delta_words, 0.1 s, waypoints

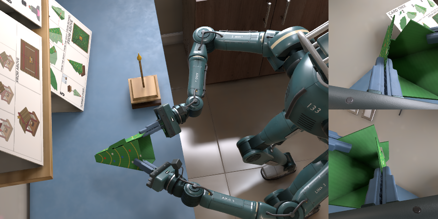R -136 1358 712, -84 -8 -53, -39 -58 72, 1. L -151 1353 603, -83 2 56, 45 61 65, 1. Base. Camera 1572, -4 86 51, 100 5 0

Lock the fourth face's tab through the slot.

R left 1 up 7 near 5 cw 1 tipright 1 close 1 L right 0 tipaway 0 close 1
